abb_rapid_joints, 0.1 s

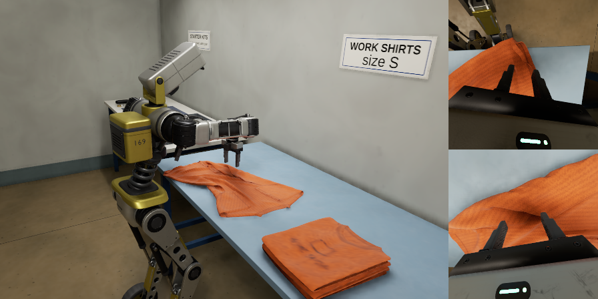R joints 87 6 -102 74 -90 77 60, 471 17 75, 1 0 -100, 13 -99 0, 70. L joints 57 56 -73 130 84 -106 51, 256 219 87, -30 13 -94, 38 93 0, 37. Torso joints 418. Base. Camera -541 -1208 724, 58 74 -34, 79 -61 2
T_ROB_R: MoveAbsJ [86.6,6.4,-102.4,74.1,-90.2,76.8,60.5], vmax, fine, tool0;
T_ROB_R: g_MoveTo 70.0;
T_ROB_L: MoveAbsJ [57.1,55.9,-73.2,129.8,84.0,-105.6,50.8], vmax, fine, tool0;
T_ROB_L: g_MoveTo 37.5;
Set_torso [417.6];
Set_base [0.0,0.0,0.0];

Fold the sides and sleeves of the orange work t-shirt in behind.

T_ROB_R: MoveAbsJ [87.5,11.3,-102.6,79.9,-90.6,76.6,55.3], vmax, fine, tool0;
T_ROB_L: MoveAbsJ [57.8,54.6,-72.5,128.6,83.3,-105.1,51.4], vmax, fine, tool0;
